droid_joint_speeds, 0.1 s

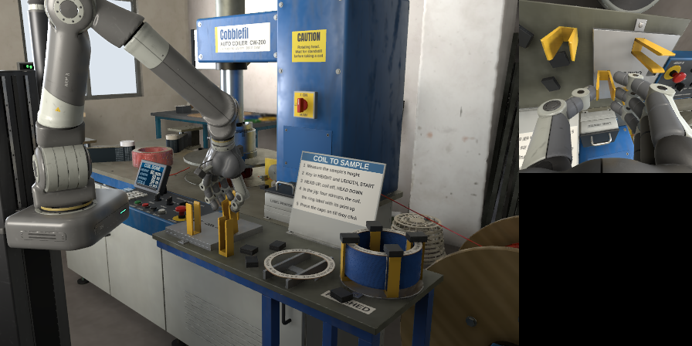R joints 48 15 65 127 -7 50 -147, 445 165 121, -2 31 -95, -82 54 19, 29, tips 0 -27 176, 30 22 178, 0 25 179, -30 22 178. Torso joints 664. Base. Camera 712 -1057 496, -14 96 -23, 99 14 -1

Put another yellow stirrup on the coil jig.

[-0.58, -0.04, -0.26, -0.13, -0.52, 0.14, 0.61, 0.91, 0.000, 0.000, 0.000, 0.000, 0.000, 0.000, 0.000, 0.000, 0.000, 0.000, 0.000, 0.000, 0.000, 0.000, 0.000, 0.00]
